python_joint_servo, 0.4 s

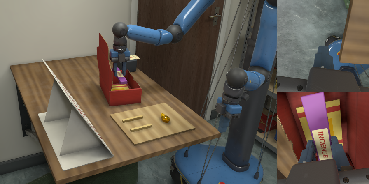R joints -6 35 70 0 -106 -79, 631 -155 122, -1 0 -100, 100 -8 -1, 33. L joints 31 -3 115 3 -108 -30, 380 382 71, 9 0 -100, 0 -100 0, 0. Torso joints 707. Base. Camera 1117 1208 738, -36 -82 -44, -92 38 5
right.servo_j([-0.110, 0.618, 1.222, 0.001, -1.849, -1.385])
right.gripper.move(0.033)
left.servo_j([0.534, -0.052, 2.015, 0.046, -1.888, -0.518])
left.gripper.move(0.000)
torso.move(0.707)
base.move(0.000, 0.000, 0.000)

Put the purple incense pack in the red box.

right.servo_j([-0.096, 0.628, 1.208, -0.003, -1.839, -1.400])
right.gripper.move(0.028)
left.servo_j([0.533, -0.051, 2.015, 0.045, -1.888, -0.517])
